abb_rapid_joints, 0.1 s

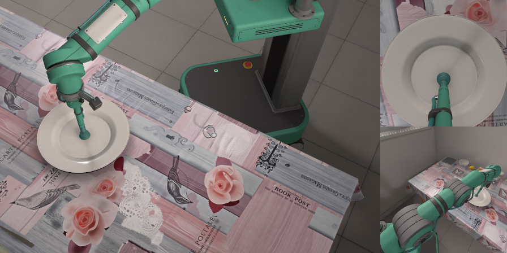R joints -32 75 1 29 -26 90 48, 714 414 791, 0 0 -100, 66 75 0, 0. Torso joints 539. Camera 626 1182 1908, -17 -54 -83, -97 25 3
MoveAbsJ [-32.3,74.5,0.8,29.4,-26.4,89.5,47.6], vmax, fine, tool0;
g_MoveTo 0.0;
Set_torso [539.4];

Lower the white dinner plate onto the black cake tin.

MoveAbsJ [-32.3,74.5,1.1,29.5,-26.1,89.0,47.8], vmax, fine, tool0;
